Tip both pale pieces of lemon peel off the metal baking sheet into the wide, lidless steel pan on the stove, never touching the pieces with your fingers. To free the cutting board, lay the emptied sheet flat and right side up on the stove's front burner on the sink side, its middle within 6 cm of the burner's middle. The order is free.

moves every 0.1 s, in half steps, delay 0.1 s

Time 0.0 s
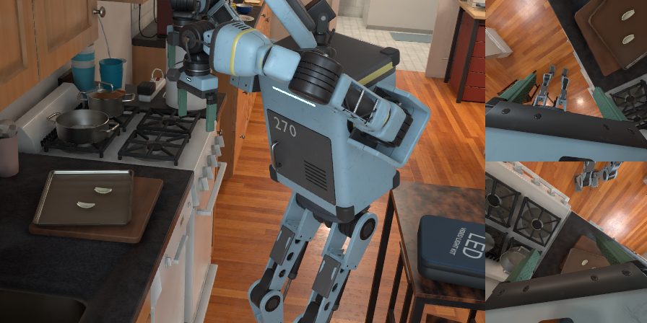C526 R463637689500600499563500422110e478595764 L479644606500600500437500578110e546597567

hold
R500502500e500498500 L502494500e493518493
R500504500e502486500 L502482502498500502500e484540489
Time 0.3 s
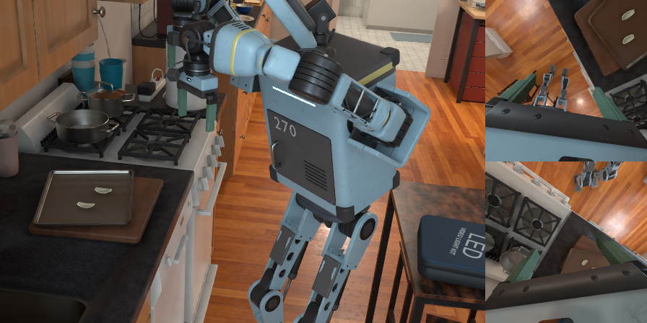C526 R463637689499600499563500422110e478594764 L480643606500600500437500578110e546599566

Re504474501 L502472500e481548494
Re508466502 L500468500e484540507
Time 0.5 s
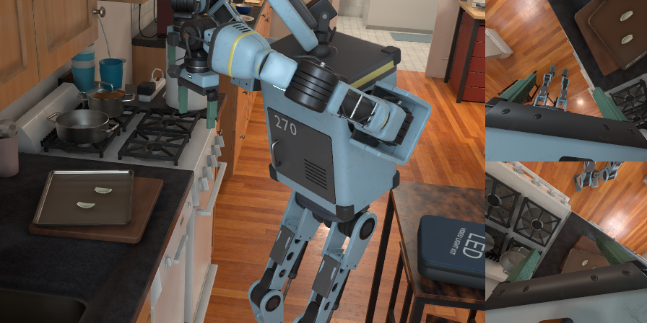C526 R463637689499600499563500422110e478594764 L480641606499600499437500578110e545601566

R500500500e508468500 L500478500e485540513
Re506476501 L498492500e483544515
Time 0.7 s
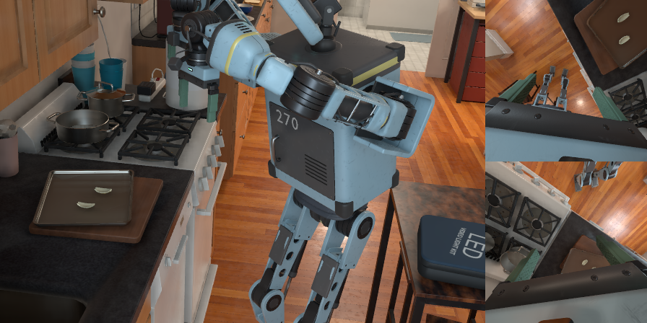C526 R464637689499600499563500422110e480588764 L480637606499600499437500578110e542607567

R500500500 L496504497500500498500e481552513
L496508497e486536507
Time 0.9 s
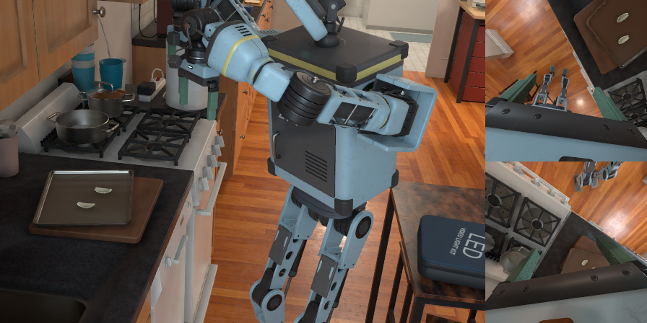C526 R464637689500600499563500422110e480587764 L480637606499600499437500578110e541610568

hold
R500498500 L500498500
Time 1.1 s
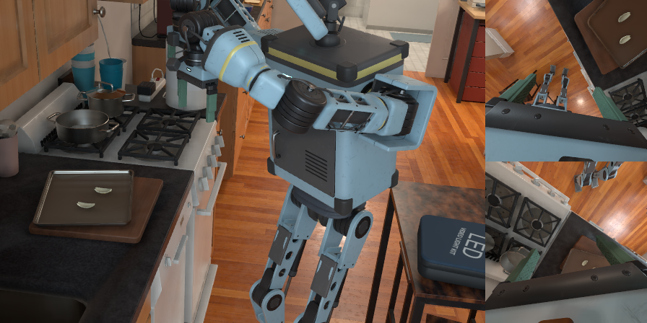C526 R463637689500600500563500422110e480587764 L479638606500600500437500578110e539615569

hold
R500500502
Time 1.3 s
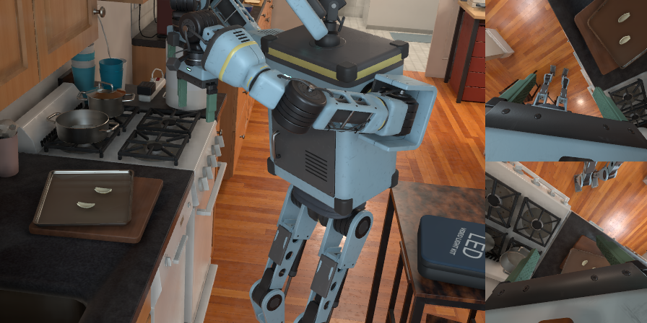C526 R463637689500600499563500422110e480587764 L479638606500600499437500578110e539615569

R493514507495504503500 L502498492
R485532513493510507500 L504500480e513492484
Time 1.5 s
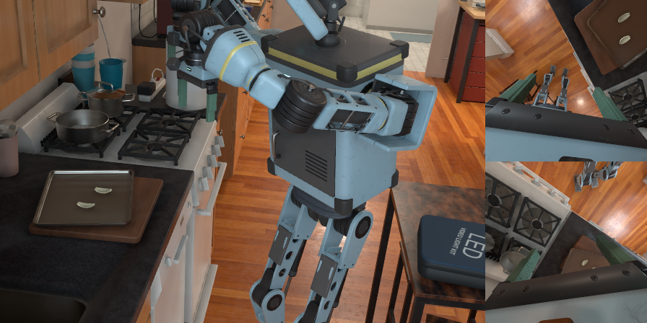C526 R463638690499600498562499422110e480588766 L480638605500600499437500578110e540614569

R479552522488518508500 L508500469e521484476
R474564527486522509500 L510498461e528480473
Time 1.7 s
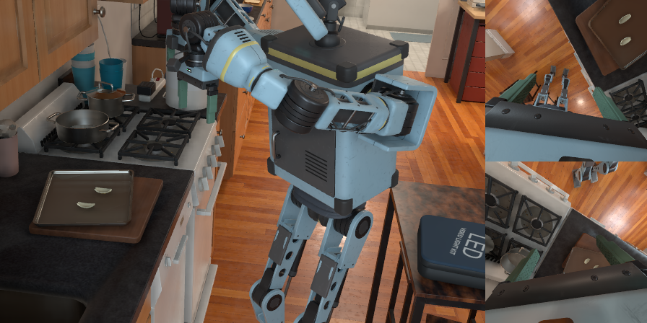C526 R460643692496600494557498418110e479596770 L480638602500600499437501578110e542613566

R475558522486522509500 L507498467502500500500e525482478
R479546514490518508500 L505500475e517486485
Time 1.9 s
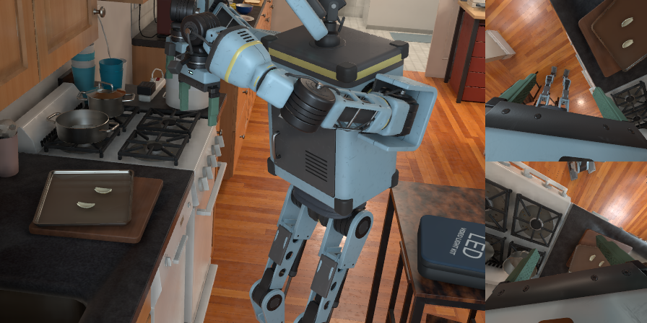C526 R458649694493599491552496414110e478602773 L481638599500600499437500578110e543612565

R484540511493516507500e498560520 L504500478e513488488
R485538511493516505500e516524520 L506498481e512488490
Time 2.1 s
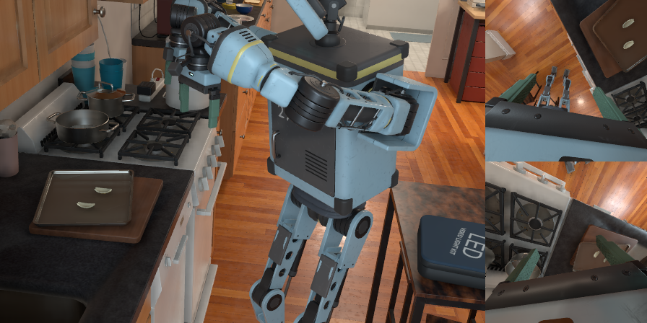C526 R456653696489599488546494412110e477612776 L481638596500600500437500578110e545610563

R481544514493522505500 L506498483e512488490
R474558517493530505500 L506500483e512488492
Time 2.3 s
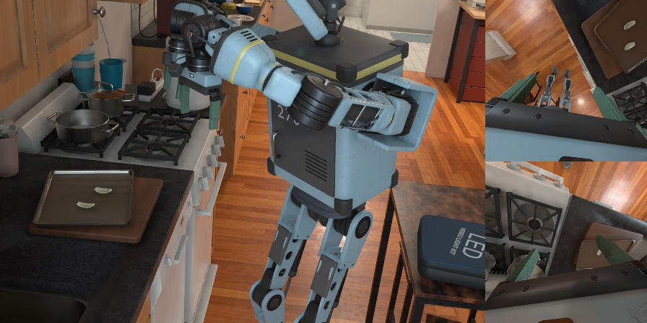C526 R454659697486598485538492408110e480614779 L482637594500600500437500578110e548608561

R473562513495536503500 L503502486e507494493
R473554505498538502500
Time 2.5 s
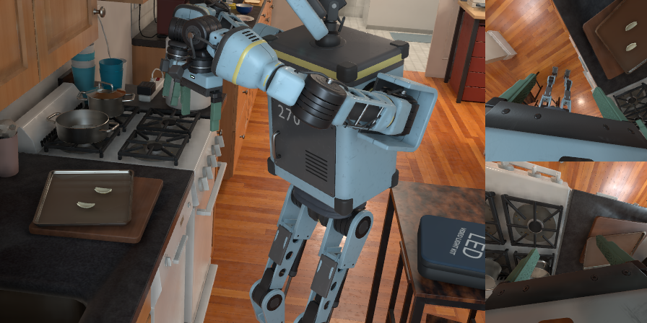C526 R450666699482597485525490404110e483612780 L483637592500600500437500578110e549607560

R476548495500538500500
R480534488504538499500
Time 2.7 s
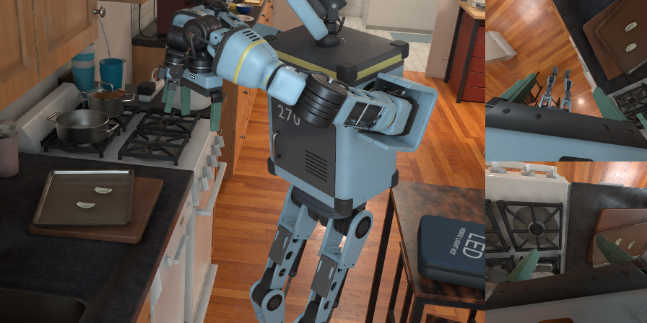C526 R448670699481597487515490402110e481613780 L482638592500600500437500578110e549608560

R485524483507536497500
R488518479509534498500e433640456
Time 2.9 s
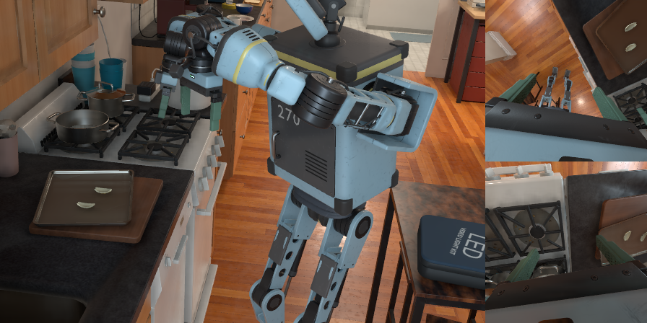C526 R446674697481598493498492400110e473624776 L482638592500600500437500578110e549608560

R488514477511534498500e436644434
R490508467513534496500e436616414
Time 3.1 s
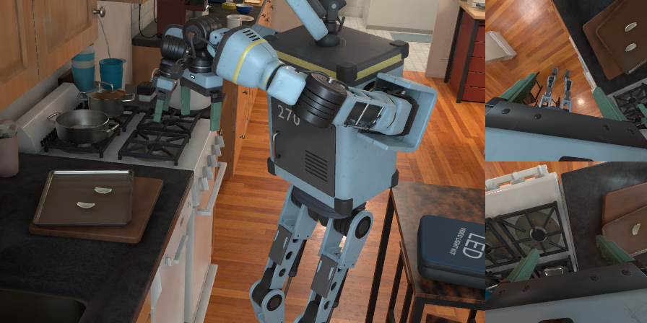C526 R445676694482598499485496401110e466640769 L482638592500600500437500578110e549608560

R493504462513532496500e444568413
R495500462513528498500e455518430
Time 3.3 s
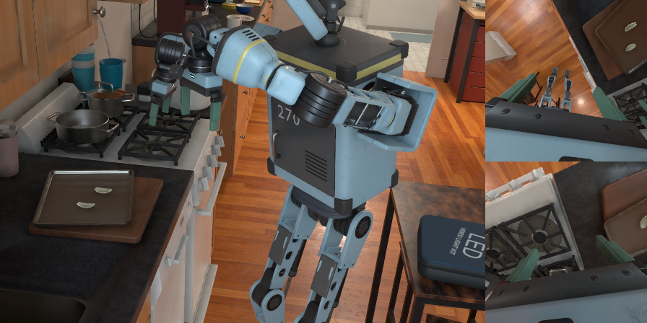C526 R444676690484599506473501404110e460648760 L482638592500600500437500578110e549608560

R499500465513526498500e462480443
R499500463513528498500e464462446
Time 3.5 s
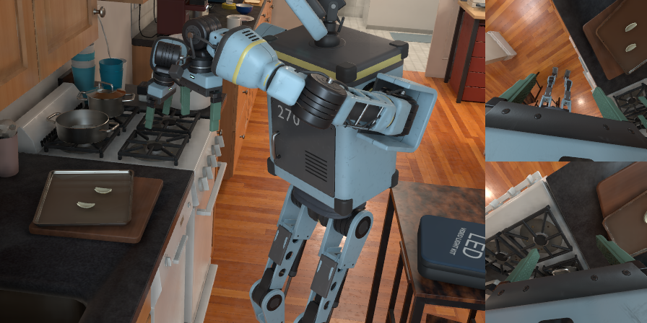C526 R444676687485598510466504406110e458648756 L482637592500600500437500578110e549608560

R498500459513530498500e465458440
R495500452513530498500e466460434
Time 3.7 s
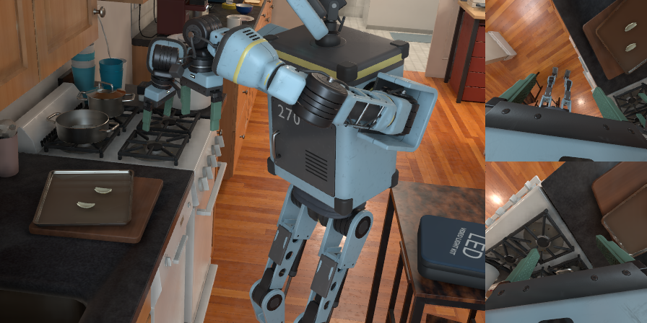C526 R444676682487598518453510412110e452642746 L482638592500600500437500578110e549608560

R495500446513534498500e468462426
R496502440512536500460e472468417
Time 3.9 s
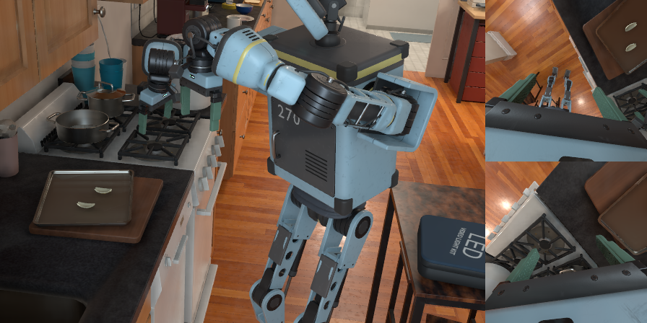C526 R443676676491597524443515419110e448638738 L482638592500600500437500578110e549608560

R497504436510536502460e478478416
R495510432505536503460e485482422
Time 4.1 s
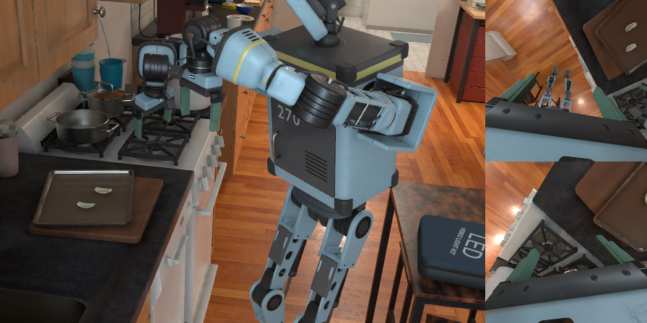C526 R443676669493595530432517429095e446635729 L482637592500600500437500578110e549608560

R492518429502536502460e491480425
R490524429499538504460e493476431
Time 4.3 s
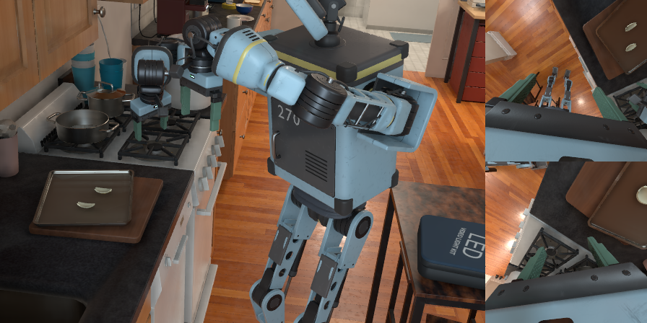C526 R442678663496595531425518436073e445634725 L482638592500600500437500578110e549608560

R488532428495538505466e498476440
R485540432489534506500e499488453
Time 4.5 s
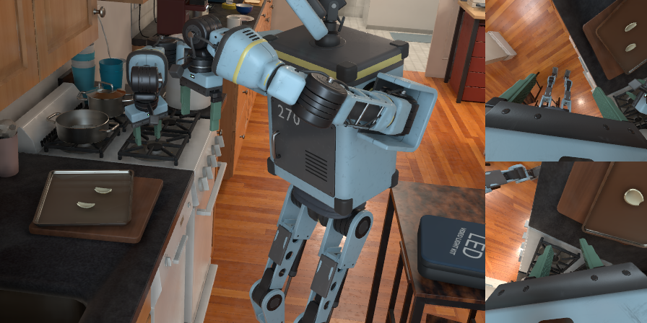C526 R441682654500595531414516451037e444631714 L482638592500600500437500578110e549608560

R482542435482532507500e500504467
R483552443480532506500
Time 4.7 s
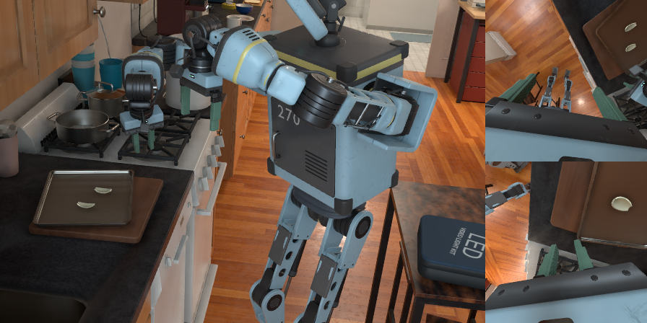C526 R439686647501597525409511461032e444631710 L482638592500600500437500578110e549608560

R480554447476530505500
R481554451474528505500
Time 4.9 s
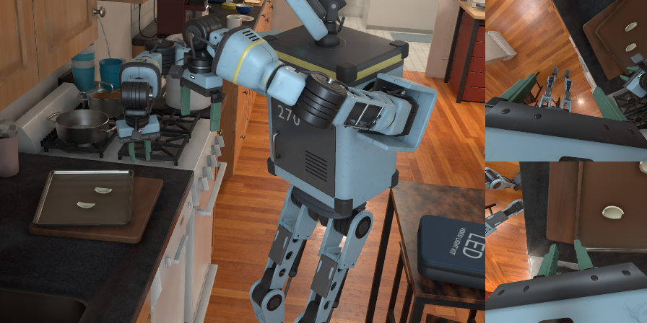C526 R436692641501598517404506471032e444634708 L482638592500600500437500578110e549608560

R482550460475524503500
R486540471479518504500
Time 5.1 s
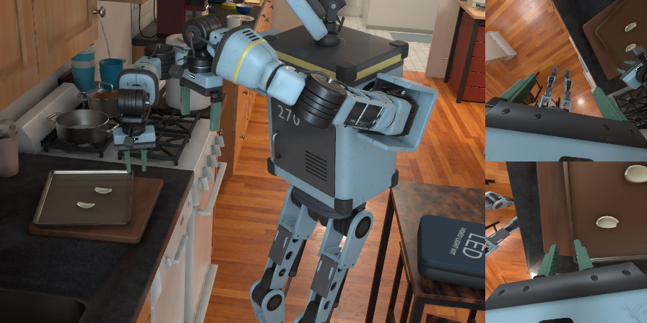C526 R434698636501600508402503480032e444637708 L482638592500600500437500578110e549608560

R490530480485512503500
R492520488489508502500
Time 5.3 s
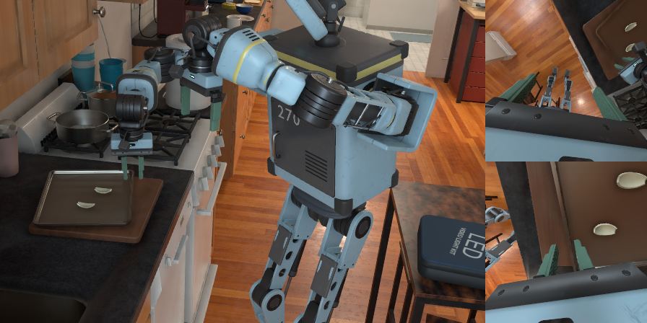C526 R433701634500600503401500485032e445639708 L482638592500600500437500578110e549608560

hold
R500502500
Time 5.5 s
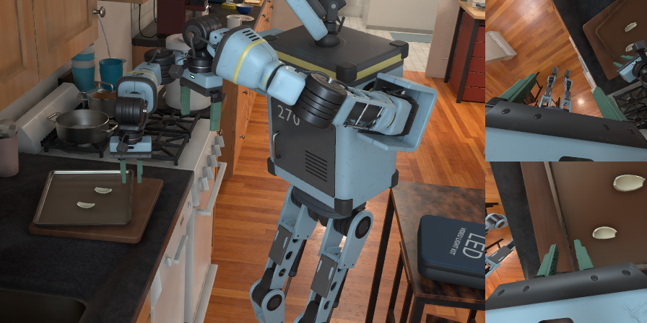C526 R433702633500600500401500487032e445640709 L482638592500600500437500578110e549608560

hold
R500500500
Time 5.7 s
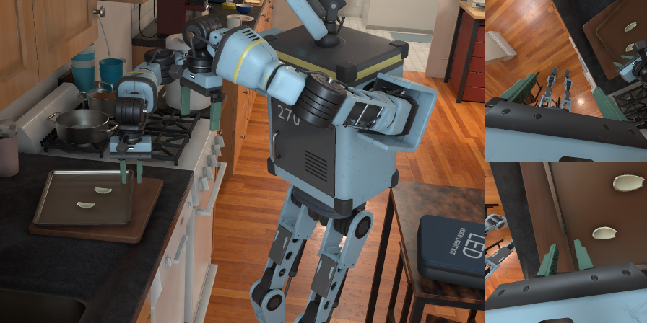C526 R433702633500600500401500487032e445640709 L482638592500600500437500578110e549608560

R500502500
R500506500
R500510500
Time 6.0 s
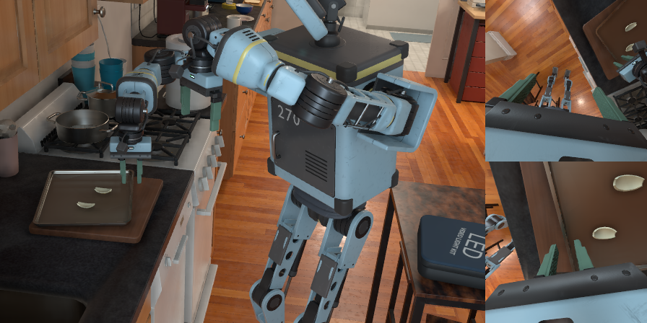C526 R433702633500600500401500487032e445640709 L482638592500600500437500578110e549608560

R500510502
R500510502
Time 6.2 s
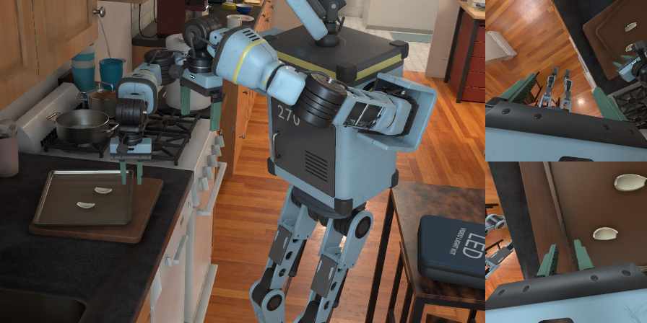C526 R433703633500600500401500486032e445641709 L482638592500600500437500578110e549608560

R497510504
R497512504
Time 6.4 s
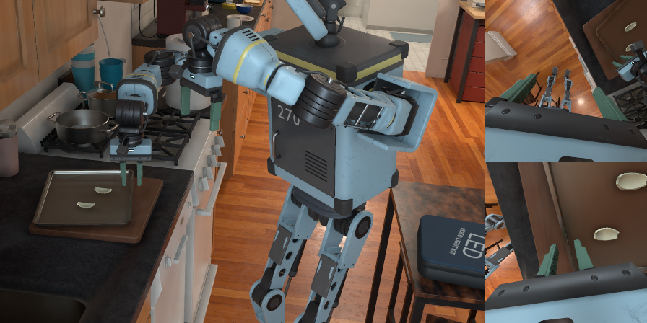C526 R433704634500600500401500486032e445641709 L482638592500600500437500578110e549608560

R500510502
R500510502
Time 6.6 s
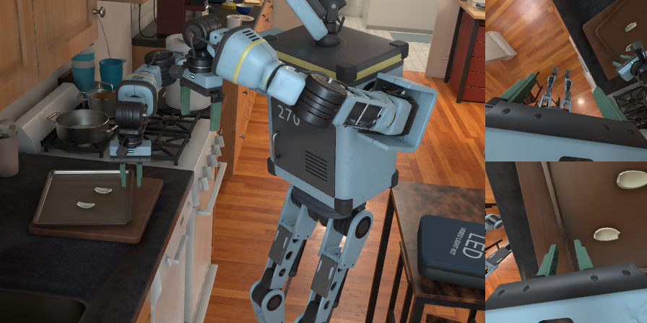C526 R432706634500600500401500486032e445642709 L482638592500600500437500578110e549608560

R500510500
R500512500
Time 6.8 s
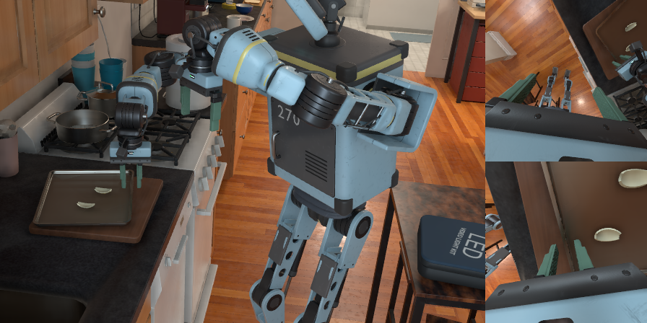C526 R432707634500600500401500486032e445642709 L482638592500600500437500578110e549608560

R500512500
R500510500
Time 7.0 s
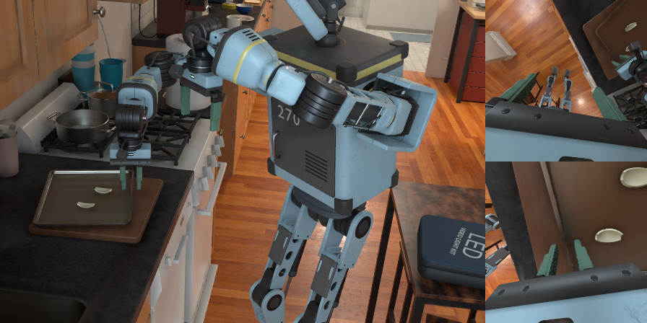C526 R432708634500600500401500486032e445643709 L482638592500600500437500578110e549608560

R500510500
R500510500
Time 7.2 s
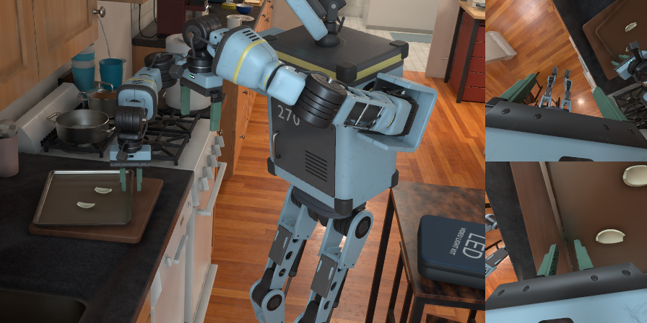C526 R432709634500600500401500486032e445643709 L482638592500600500437500578110e549608560

R500510500
R500510500
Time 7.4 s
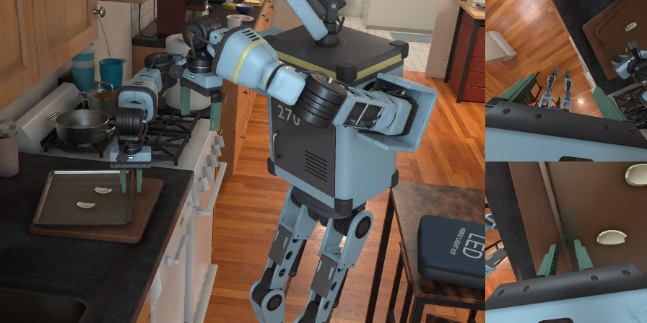C526 R432710634500600500401500486032e445644709 L482638592500600500437500578110e549608560

R500514500
R500500500
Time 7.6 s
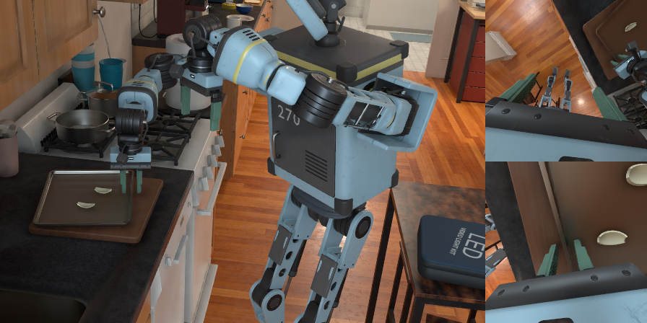C526 R432710634499600500401499486032e445644709 L483637592500600500437500578110e549608560

hold
hold
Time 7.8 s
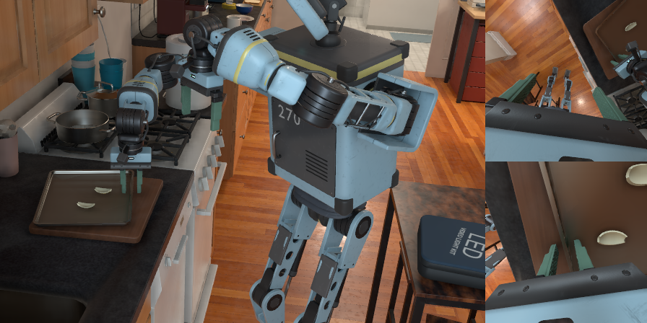C526 R432710634499600500401499486032e445644709 L482638592500600500437500578110e549608560

hold
hold
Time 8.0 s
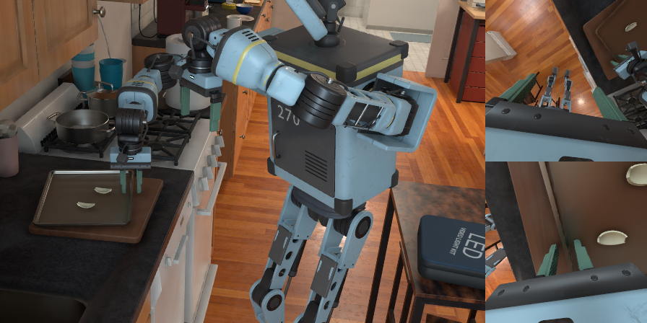C526 R432710634500600500401500486032e445644709 L482638592500600500437500578110e549608560

hold
R500498500500500500468
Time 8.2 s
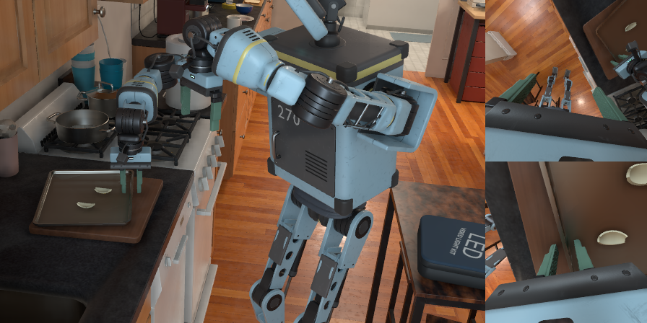C526 R432710634500600500401500486032e445644709 L482638592500600500437500578110e549608560

hold
R500498500
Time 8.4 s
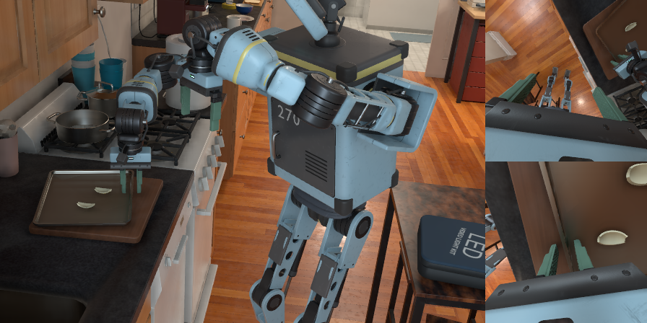C526 R432710634500600500401500486018e445644709 L482638592500600500437500578110e549608560

R502498498
R517498497500504500500
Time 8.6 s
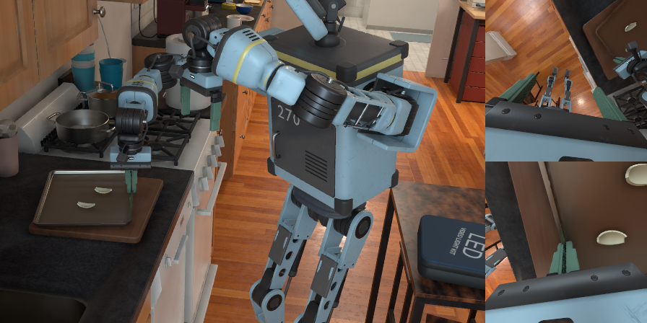C526 R432710634499600500401500486003e445644709 L482638592500600500437500578110e549608560

R536498493500508500500
R555500491500512498500
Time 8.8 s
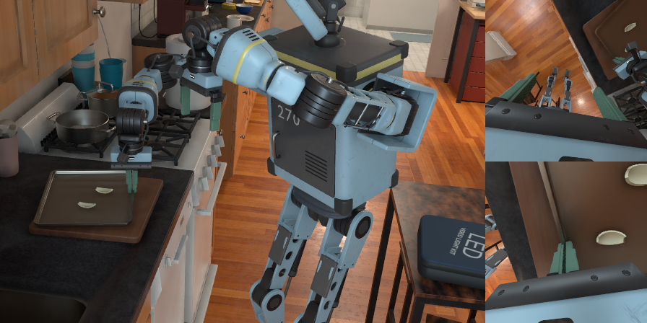C526 R435710634499600500401499489003e445644709 L482638592500600500437500578110e549608560

R570500488500516498500
R582500486500520500500
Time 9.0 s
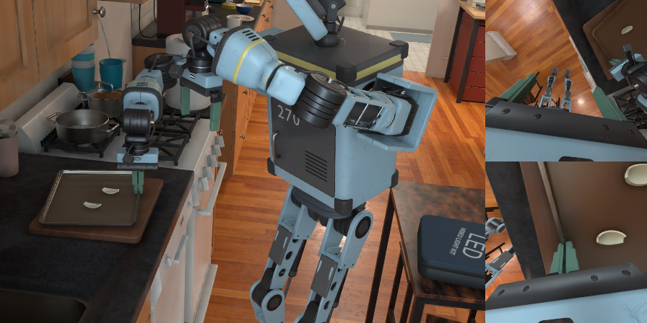C526 R441710632500600500400500494003e445644708 L482638592500600500437500578110e549608560

R587498483500520500500
R589498483500520498500
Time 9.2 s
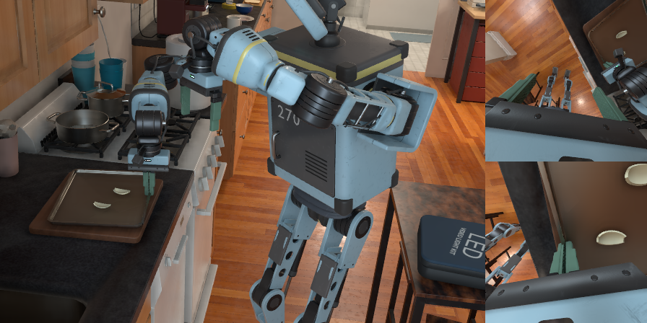C526 R450710631499600500400499502003e445645706 L482638592500600500437500578110e549608560

R587498483500520498500
R580500486500518498500
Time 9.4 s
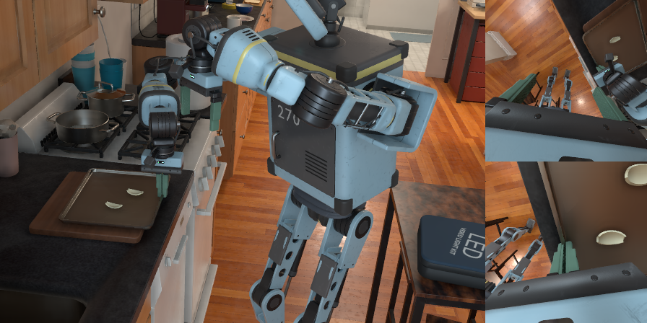C526 R457710629499600500400499508003e446646705 L482638592500600500437500578110e549608560

R568500487500516498500
R553500490500512500500
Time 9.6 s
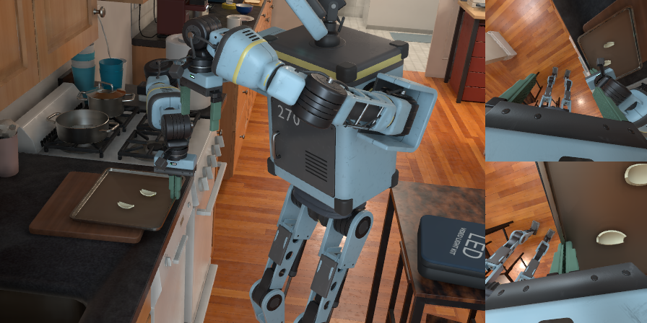C526 R466710628500600500401500515003e446647701 L482638592500600500437500578110e549608560

R536498493500508500500
R517498497
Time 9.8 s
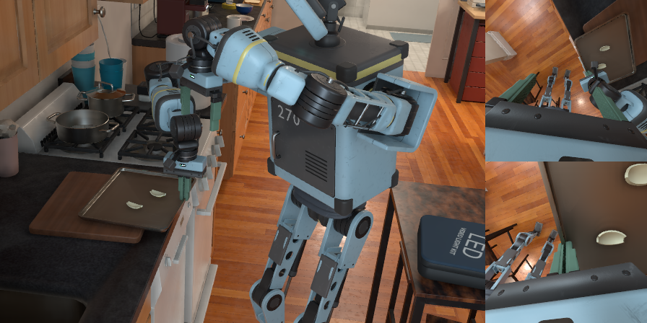C526 R473710626499600500402499521003e447648698 L482638592500600500437500578110e549608560

R506498499
hold
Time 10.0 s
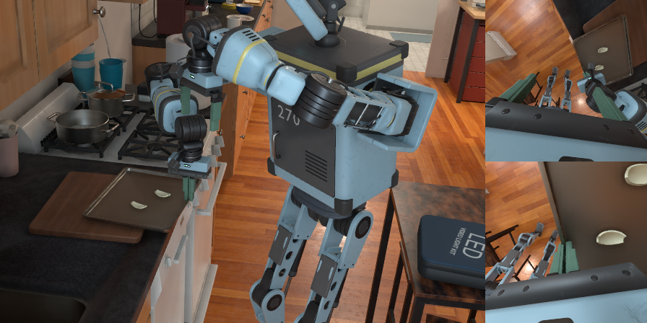C526 R474710626500600500402500522003e447648698 L482638592500600500437500578110e549608560

hold
R500500500500500500529
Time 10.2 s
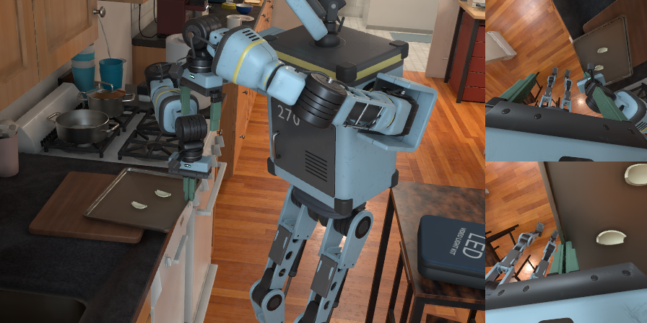C526 R474710626500600500402500522003e447648698 L482638592500600500437500578110e549608560

hold
hold
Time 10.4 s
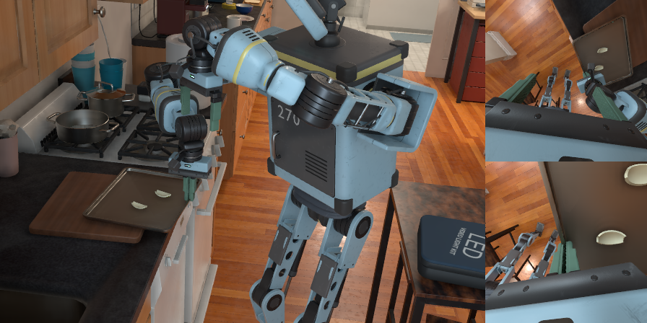C526 R474710626500600500402500522018e447648698 L482638592500600500437500578110e549608560

hold
hold
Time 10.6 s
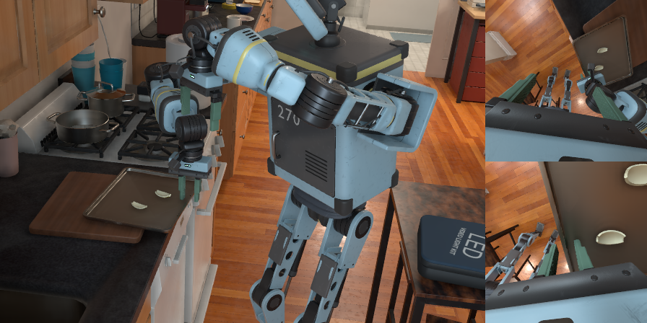C526 R475710626500600500402500522032e447648698 L482638592500600500437500578110e549608560

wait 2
R500500500502500509500
R498502498505500517500e503486474
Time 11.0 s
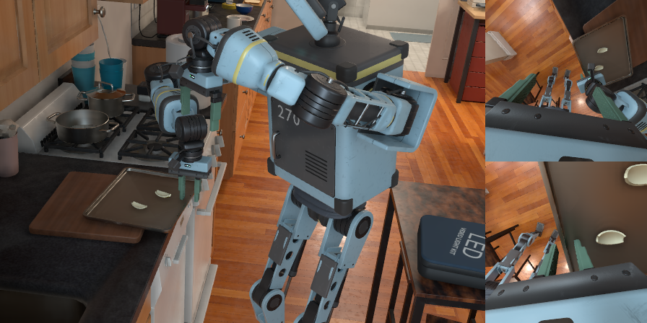C526 R474710626499600500402499522032e447648697 L482638592500600500437500578110e549608560

R500502498507500528500
R498502500507500534500
